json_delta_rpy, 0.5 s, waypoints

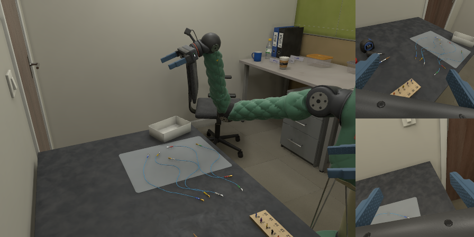R 582 -681 369, 91 -26 -33, -27 -96 1, 110. L 582 55 263, 48 -83 -29, -87 -49 -6, 110. Camera 1203 324 637, -50 -76 -41, -83 56 -2

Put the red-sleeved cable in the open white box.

{"right": {"position": {"x": -3.1, "y": 35.0, "z": -15.3}, "rotation": {"roll": 1.7, "pitch": 7.5, "yaw": 1.1}, "grip": 0.38}}
